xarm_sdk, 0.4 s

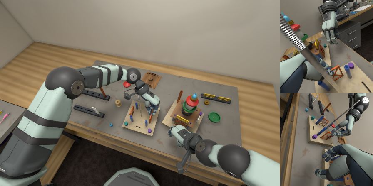R 390 -144 92, 0 0 -100, 71 71 0, 32, tips 13 17 105, 20 62 105, 5 62 105, -8 34 55. L 474 -14 98, -41 -4 -91, -9 100 0, 0, tips 13 -34 105, 14 -46 105, 6 -37 54, -9 -36 48. Base. Camera 219 -87 675, 50 23 -83, 32 -94 -7
right.set_servo_cartesian([390.1, -144.3, 92.5, -180.0, 0.0, 134.9])
right.set_gripper_position(337)
right.move_thumb(12.9, 17.1, 104.8)
right.move_index(20.1, 61.7, 105.1)
right.move_middle(5.2, 61.6, 105.0)
right.move_ring(-8.3, 33.6, 55.3)
left.set_servo_cartesian([474.1, -14.3, 98.1, -179.8, -24.5, -175.0])
left.set_gripper_position(0)
left.move_thumb(12.5, -34.4, 104.9)
left.move_index(13.6, -46.2, 105.4)
left.move_middle(5.7, -37.1, 54.4)
left.move_ring(-8.9, -36.0, 47.6)
base.move(0.0, 0.0, 0.0)

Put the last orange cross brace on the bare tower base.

right.set_servo_cartesian([389.9, -144.3, 92.5, -180.0, 0.0, 134.9])
right.set_gripper_position(338)
right.move_thumb(13.0, 17.1, 104.8)
right.move_index(20.1, 61.1, 105.0)
right.move_middle(5.2, 61.7, 105.0)
right.move_ring(-8.3, 33.6, 55.4)
left.set_servo_cartesian([472.8, -13.4, 91.2, -179.8, -24.5, -175.0])
left.set_gripper_position(5)
left.move_thumb(14.1, -42.5, 102.3)
left.move_index(14.7, -37.8, 102.5)
left.move_middle(5.6, -37.1, 54.2)
